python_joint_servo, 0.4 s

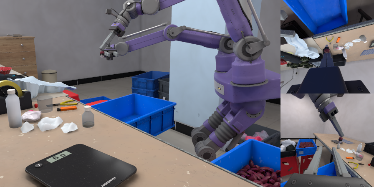R joints -2 71 99 87 108 80, 595 78 200, -35 94 0, 94 35 1, 34. L joints -7 19 102 -35 53 -125, 623 201 246, 55 38 -75, -56 83 1, 0. Torso joints 266. Camera 355 1376 333, 7 -96 -25, -100 -7 0
right.servo_j([-0.043, 1.232, 1.724, 1.516, 1.878, 1.397])
right.gripper.move(0.034)
left.servo_j([-0.125, 0.337, 1.777, -0.605, 0.926, -2.184])
left.gripper.move(0.000)
torso.move(0.266)

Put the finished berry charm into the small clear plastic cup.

right.servo_j([-0.039, 1.228, 1.726, 1.514, 1.885, 1.396])
left.servo_j([0.031, 0.488, 1.715, -0.427, 0.833, -2.447])
